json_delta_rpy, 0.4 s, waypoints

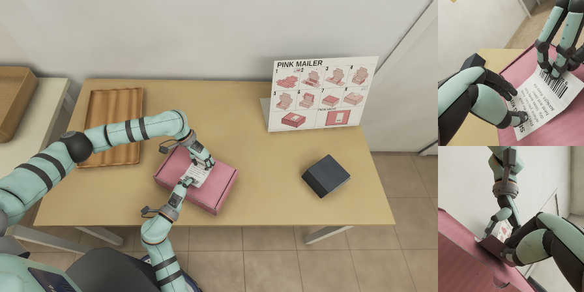R 466 79 105, 81 11 -58, 58 1 82, 0, tips 12 33 104, 17 41 105, 3 44 105. L 540 88 98, -7 -7 -100, -25 97 -5, 30, tips 13 -18 104, 17 -60 105, 4 -61 105. Base. Camera 265 -166 897, 41 28 -87, 61 -79 4

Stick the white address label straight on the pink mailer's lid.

{"right": {"position": {"x": -0.1, "y": 0.2, "z": 0.1}, "thumb": {"thumb_x": 0.0, "thumb_y": -1.0, "thumb_z": 0.0}, "index": {"index_x": 0.1, "index_y": 1.2, "index_z": 0.1}, "middle": {"middle_x": -0.1, "middle_y": 1.1, "middle_z": 0.0}}, "left": {"position": {"x": -1.8, "y": -1.3, "z": -9.3}, "rotation": {"roll": -0.1, "pitch": 0.0, "yaw": 0.0}, "thumb": {"thumb_x": 0.1, "thumb_y": 0.2, "thumb_z": 0.0}, "index": {"index_x": 0.0, "index_y": -0.2, "index_z": 0.0}, "middle": {"middle_x": 0.0, "middle_y": -0.2, "middle_z": 0.1}}}
